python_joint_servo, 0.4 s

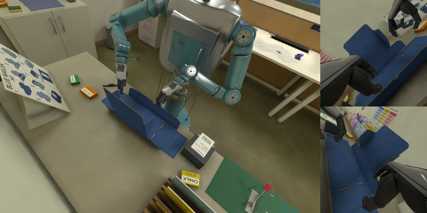R joints 44 53 -58 117 40 -49 30, 476 -167 121, 11 11 -99, 84 52 15, 41, tips 16 9 120, 15 87 123, 6 43 74. L joints 21 24 -59 128 -20 -81 55, 407 54 111, 31 -5 -95, -94 14 -31, 26, tips 15 -27 124, 21 -68 125, 4 -68 125. Torso joints 333. Base. Camera 902 276 728, -58 -27 -77, -56 81 15
right.servo_j([0.776, 0.933, -1.017, 2.038, 0.702, -0.856, 0.523])
right.gripper.move(0.041)
right.move_thumb(0.016, 0.009, 0.120)
right.move_index(0.015, 0.087, 0.123)
right.move_middle(0.006, 0.043, 0.074)
left.servo_j([0.366, 0.413, -1.029, 2.230, -0.341, -1.420, 0.959])
left.gripper.move(0.026)
left.move_thumb(0.015, -0.027, 0.124)
left.move_index(0.021, -0.068, 0.125)
left.move_middle(0.004, -0.068, 0.125)
torso.move(0.333)
base.move(0.000, 0.000, 0.000)

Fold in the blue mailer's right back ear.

right.servo_j([0.683, 1.018, -0.924, 2.029, 0.733, -0.732, 0.669])
right.gripper.move(0.044)
right.move_thumb(0.014, 0.006, 0.121)
right.move_index(0.015, 0.088, 0.122)
right.move_middle(0.006, 0.044, 0.074)
left.move_index(0.021, -0.067, 0.126)
